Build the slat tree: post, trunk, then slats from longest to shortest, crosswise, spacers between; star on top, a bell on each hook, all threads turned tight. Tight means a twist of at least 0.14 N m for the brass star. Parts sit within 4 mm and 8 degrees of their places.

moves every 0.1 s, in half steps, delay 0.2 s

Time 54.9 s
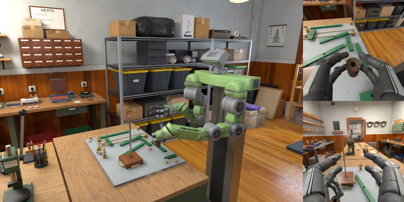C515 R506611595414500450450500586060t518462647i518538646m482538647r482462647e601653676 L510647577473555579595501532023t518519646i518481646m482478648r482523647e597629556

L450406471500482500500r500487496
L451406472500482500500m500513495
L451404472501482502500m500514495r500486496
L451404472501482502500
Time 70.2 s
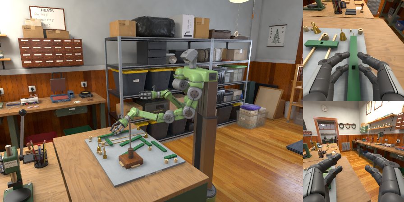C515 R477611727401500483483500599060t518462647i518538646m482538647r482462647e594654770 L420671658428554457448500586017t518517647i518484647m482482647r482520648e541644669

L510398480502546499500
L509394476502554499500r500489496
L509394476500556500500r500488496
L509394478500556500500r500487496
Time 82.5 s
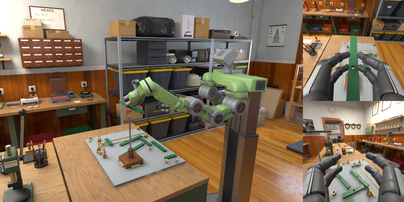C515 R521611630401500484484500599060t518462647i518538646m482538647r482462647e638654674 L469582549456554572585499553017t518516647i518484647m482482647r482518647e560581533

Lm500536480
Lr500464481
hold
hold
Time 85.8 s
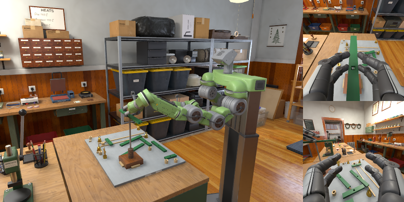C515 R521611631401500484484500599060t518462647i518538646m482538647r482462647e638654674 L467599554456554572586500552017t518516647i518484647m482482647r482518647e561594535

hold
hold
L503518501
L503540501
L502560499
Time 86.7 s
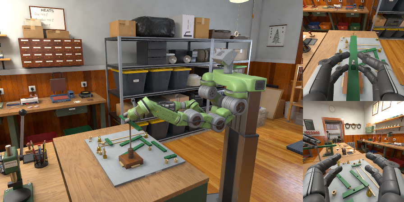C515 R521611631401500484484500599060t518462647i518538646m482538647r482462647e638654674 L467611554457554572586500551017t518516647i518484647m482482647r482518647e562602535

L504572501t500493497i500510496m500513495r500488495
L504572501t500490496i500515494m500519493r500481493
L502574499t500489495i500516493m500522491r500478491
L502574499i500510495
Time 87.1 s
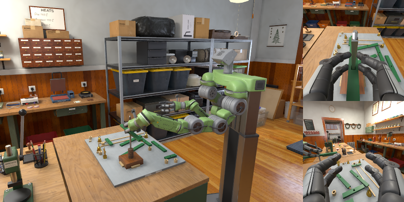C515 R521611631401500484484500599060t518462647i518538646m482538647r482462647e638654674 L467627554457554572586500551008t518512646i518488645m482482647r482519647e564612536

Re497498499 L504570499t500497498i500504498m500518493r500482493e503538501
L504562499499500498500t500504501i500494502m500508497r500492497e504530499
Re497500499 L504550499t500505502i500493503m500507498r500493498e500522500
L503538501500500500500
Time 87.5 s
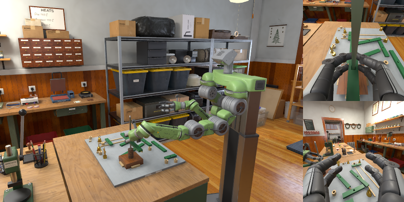C515 R521611631401500484484500599060t518462647i518538646m482538647r482462647e638654674 L467645553457554572586500551000t518507644i518495643m482482647r482518647e565621536

L503526501t500500501i500499500m500510497r500490497
L504512501t500502500i500498500m500506498r500494498
Lt500509501i500491501m500499499r500501499
L502500499t500514501i500485502m500494499r500507499
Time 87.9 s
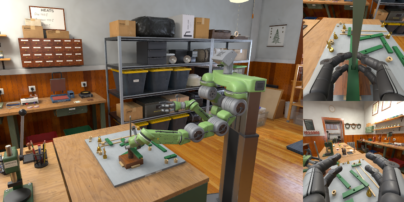C515 R521611631401500484484500599060t518462647i518538646m482538647r482462647e638654674 L467652553458554573586500551006t518511645i518490645m482481647r482519647e565624536

Lt500512501m500493500r500507500
Li500492501m500494500r500506500
Lm500497500
Lr500501500
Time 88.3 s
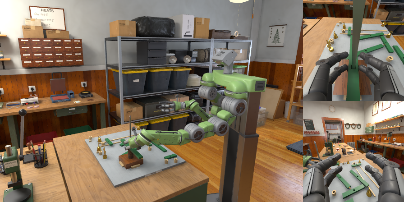C515 R521611631401500484484500599060t518462647i518538646m482538647r482462647e638654674 L467653553458554572586500551030t518524646i518478646m482477646r482524646e565624536

hold
hold
L511482488t500501500i500499500m500499500r500501500
L520466472
L527448461i500499500
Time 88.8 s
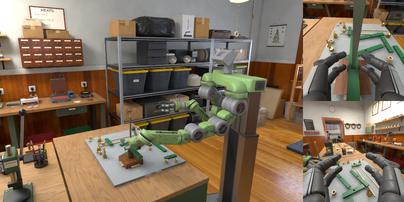C515 R521611631401500484484500599060t518462647i518538646m482538647r482462647e638654674 L467652553458554573586500551036t518526647i518474647m482474647r482526646e565624536

L535440459t500499500i500501500m500501500r500499500
L549460462501504502500t500496499i500507499m500506499r500494499
L566492476502508499500t500499500i500501500m500501500r500499500
L582518500502512499500
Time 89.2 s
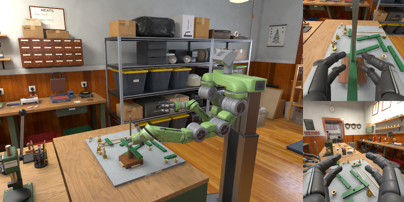C515 R521611631401500484484500599060t518462647i518538646m482538647r482462647e638654674 L475642544457554573586500550034t518526646i518475647m482474646r482526646e570622532

L592532522500514500500
L590538548500514500500m500499500
L581536565499514498500
L564536584501514497500
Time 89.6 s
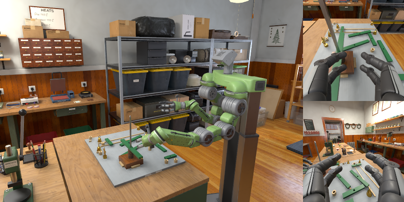C515 R521611631401500484484500599060t518462647i518538646m482538647r482462647e638654674 L491646545462554575589501545034t518526647i518475647m482475646r482526646e578629534

L547532596501514497500
L531530604502514499500
L519530607502512499500
L503528609502510499500
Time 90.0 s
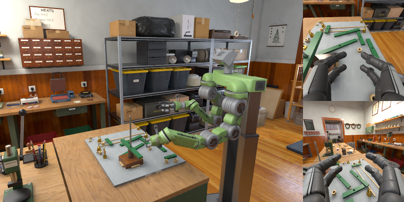C515 R521611631401500484484500599060t518462647i518538646m482538647r482462647e638654673 L504654566470554578593500536035t518526647i518475647m482474646r482526646e591640546

L487526604500510500500
L474526598500510500500
L468526585500508500500
L474530555
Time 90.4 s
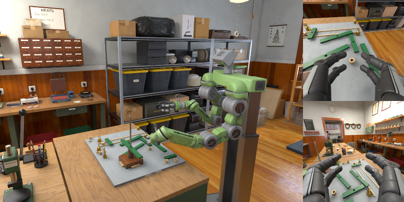C515 R521611631401500484484500599060t518462647i518538646m482538647r482462647e638654673 L503659586475554580595500530035t518526647i518475647m482474646r482526646e592643552

L487532525
L498520507
L503506501
hold
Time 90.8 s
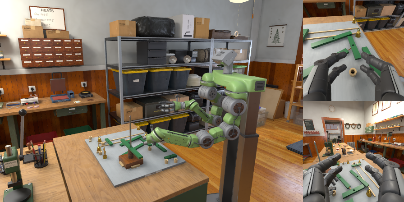C515 R521611631401500484484500599060t518462647i518538646m482538647r482462647e638654673 L498666596478554581596499527035t518526647i518475647m482474646r482526646e587645556

hold
L501514497
L501528496500502500500
L501534497
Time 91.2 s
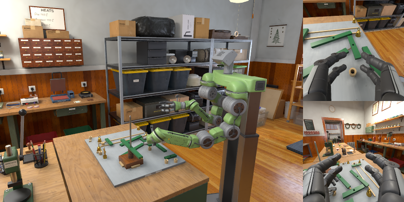C515 R521611631401500484484500599060t518462647i518538646m482538647r482462647e638654673 L498667596477554581596500527035t518526647i518475647m482474646r482526646e588645556

L501530497
L502528499
L502522499
hold
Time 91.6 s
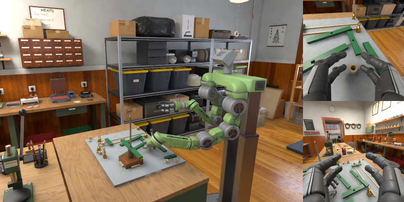C515 R521611631401500484484500599060t518462647i518538646m482538647r482462647e638654673 L498674595478554581596500526035t518526647i518475647m482474646r482526646e587646556

hold
hold
Lt500495500i500505500m500505500r500495500
L503500501m500510500r500490500
Lt500495500i500505500m500506500r500494500
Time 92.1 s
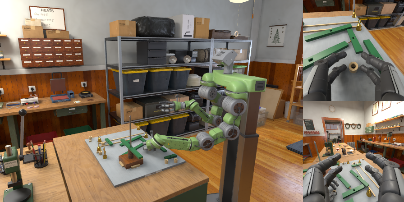C515 R521611631401500484484500599060t518462647i518538646m482538647r482462647e638654673 L498676595478554581596500526034t518525647i518475647m482474646r482526646e588647556

Lt500495500i500505500m500505500r500495500
L502498499t500495500i500505500m500503500r500497500
Lt500498499i500504499m500505499r500495499
Lt500496498i500508497m500510497r500490497
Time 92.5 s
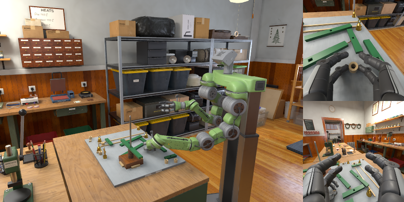C515 R521611631401500484484500599060t518462647i518538646m482538647r482462647e638654673 L498676595478554581596500526021t518518647i518481647m482481647r482519647e588647556

Lt500493497i500512495m500515494r500485494
hold
Lt500496498
Lt500499499i500502499
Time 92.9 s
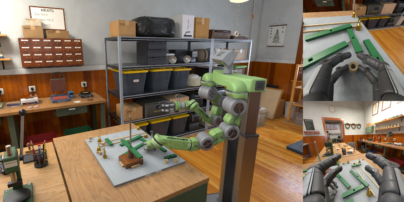C515 R521611631401500484484500599060t518462647i518538646m482538647r482462647e638654673 L498676595478554581596500527005t518512644i518491643m482483646r482517646e588647556

hold
hold
L502476499
L502450499
L498426494
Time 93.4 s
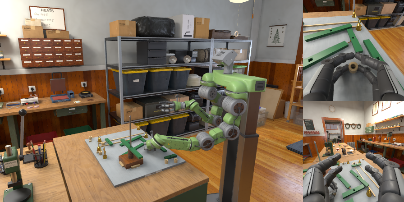C515 R521611631401500484484500599060t518462647i518538646m482538647r482462647e638654673 L498674595478554581596500527000t518510643i518495642m482483646r482516646e588647556

L494412487500498500500
L485402475500494500500
L478400465500494500500
L475400462500494500500
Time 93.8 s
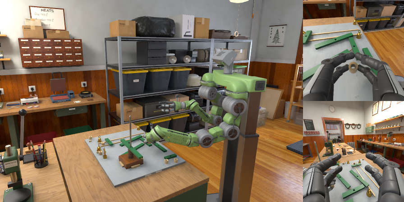C515 R521611631401500484484500599060t518462647i518538646m482538647r482462647e638654673 L496657592476555580596500529000t518510643i518495642m482483646r482516646e585640555

L475400462500494500500
L477400463500494500500
L477398463501492502500
L476398462501492502500
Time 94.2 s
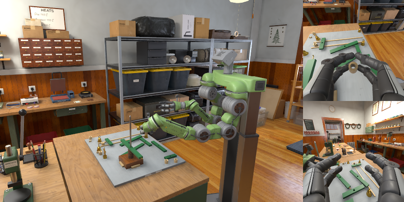C515 R521611631401500484484500599060t518462647i518538646m482538647r482462647e638654673 L491638585473555579595500532000t518510643i518495642m482483646r482516646e580631552

L477400463500492500500
L477400463500492500500
L475400462500494500500
L475398462500494500500
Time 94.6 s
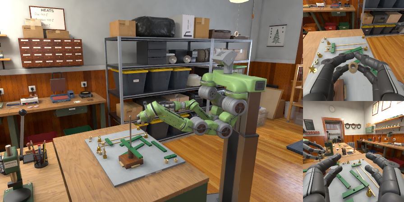C515 R521611631401500484484500599060t518462647i518538646m482538647r482462647e638654674 L485617577468554578593500538000t518510643i518495642m482483646r482516646e573617547

L476400460498492501500
Re499498498 L471412453499488503500e465440472
L462428443501488502500e464448468
Re497502499 L457460434501486502500e474448467
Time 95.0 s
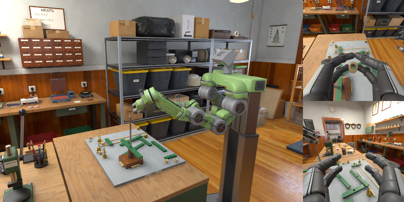C515 R521611631401500484484500599060t518462647i518538646m482538647r482462647e638653674 L478594567464555576590500543000t518510643i518495642m482483646r482516646e565597541

L457490434501486502500e483466470
L469520453500490500500
L486530477499494503500
L498524494
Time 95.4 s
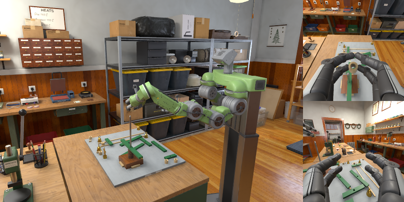C515 R521611631401500484484500599060t518462647i518538646m482538647r482462647e639653674 L469590554459554573587499550000t518510643i518495642m482483646r482516646e560588534

hold
hold
hold
L501500502
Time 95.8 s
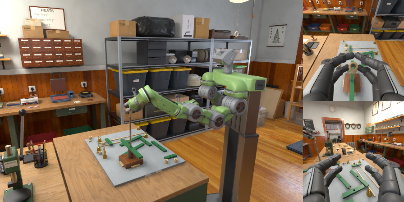C515 R521611631401500484484500599060t518462647i518538646m482538647r482462647e639653674 L468593553457554572586500551000t518510643i518495642m482483646r482516646e560591534

L501502502
L499504504499500498500
L499506504
L501508504
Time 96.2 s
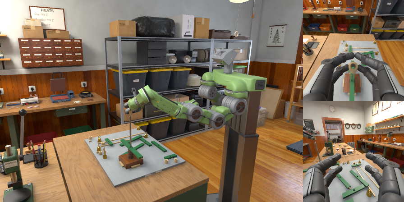C515 R521611631401500484484500599060t518462647i518538646m482538647r482462647e639653674 L468594554457554572586500551000t518510643i518495642m482483646r482516646e560591534

L503510501
L503508501
L503508501
L503508501
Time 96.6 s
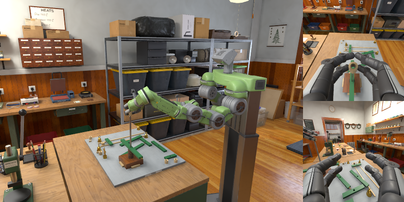C515 R521611631401500484484500599060t518462647i518538646m482538647r482462647e639653674 L468596554458555572586500551000t518510643i518495642m482483646r482516646e560592535

L503508501
L503508501
L504508501
hold
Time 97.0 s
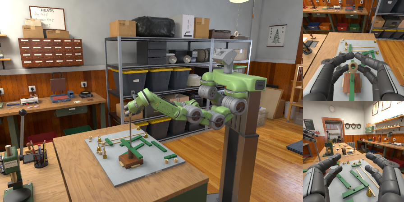C515 R521611631401500484484500599060t518462647i518538646m482538647r482462647e639653674 L467598554457555572586500551000t518510643i518495642m482483646r482516646e560594535

hold
L503498501
hold
L503506501
L503526501
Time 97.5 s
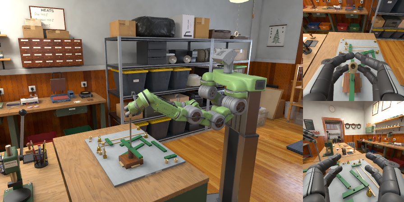C515 R521611631401500484484500599060t518462647i518538646m482538647r482462647e639653674 L468599554457555572586500551000t518510643i518495642m482483646r482516646e560595535

L501548502
L501568502
L501576502
L503582501
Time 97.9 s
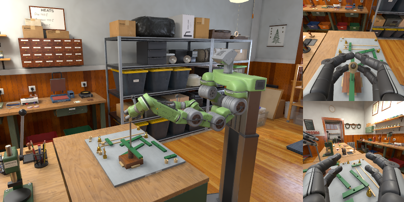C515 R521611631401500484484500599060t518462647i518538646m482538647r482462647e639653674 L467608554457555572586500551000t518510643i518495642m482483646r482516646e561601535

L503580501
L503580501
L501578502
L501580502
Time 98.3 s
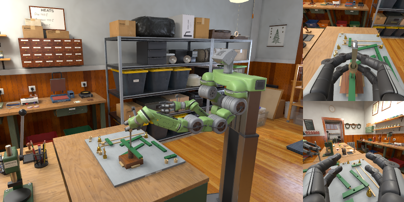C515 R521611631401500484484500599060t518462647i518538646m482538647r482462647e639653674 L467624554458555572586500551000t518510643i518495642m482483646r482516646e563610536

L501578502
L500568500500500500500
L503558501e504528499
L503542501e504522499
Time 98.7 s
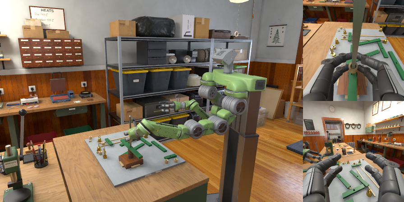C515 R521611631401500484484500599060t518462647i518538646m482538647r482462647e639653674 L467642554458555572586499551000t518510643i518495642m482483646r482516646e564620537

L503528501i500499500m500513495r500488495e500516500
L503510501t500505501i500493502m500507497r500494497
Lt500511503i500485504m500497499r500504500
Lt500514503i500482504m500492500r500509501
